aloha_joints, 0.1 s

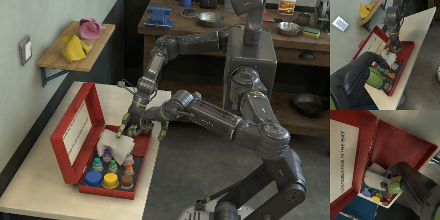R joints 79 -1 -95 82 -117 54 18, 485 222 939, 36 87 -34, 0 -37 -93, 1, tips 16 40 123, 23 57 125, 7 57 125, -10 43 56, -22 42 51. L joints 86 104 -78 130 106 -55 -15, 339 337 1053, 8 -6 -100, -78 62 -10, 40, tips 15 -19 124, 24 -74 125, 6 -75 125, -10 -40 66, -22 -39 60. Torso joints 439. Base. Camera 210 1626 1965, 6 -84 -53, -99 -10 5
[1.508, 1.822, -1.354, 2.270, 1.855, -0.956, -0.268, 0.42, 0.015, -0.019, 0.124, 0.024, -0.074, 0.125, 0.006, -0.075, 0.125, -0.010, -0.040, 0.066, -0.022, -0.039, 0.060, 1.385, -0.019, -1.658, 1.435, -2.045, 0.946, 0.317, 0.02, 0.016, 0.040, 0.123, 0.023, 0.057, 0.125, 0.007, 0.057, 0.125, -0.010, 0.043, 0.056, -0.022, 0.042, 0.051, 0.439, 0.000, 0.000, 0.000]

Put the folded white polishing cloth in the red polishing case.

[1.507, 1.823, -1.354, 2.270, 1.856, -0.956, -0.268, 0.42, 0.015, -0.019, 0.124, 0.023, -0.074, 0.125, 0.006, -0.074, 0.125, -0.010, -0.040, 0.067, -0.021, -0.039, 0.060, 1.400, -0.013, -1.673, 1.442, -2.030, 0.988, 0.306, 0.00, 0.017, 0.051, 0.119, 0.022, 0.050, 0.122, 0.006, 0.051, 0.122, -0.010, 0.043, 0.055, -0.021, 0.041, 0.052, 0.439, 0.000, 0.000, 0.000]
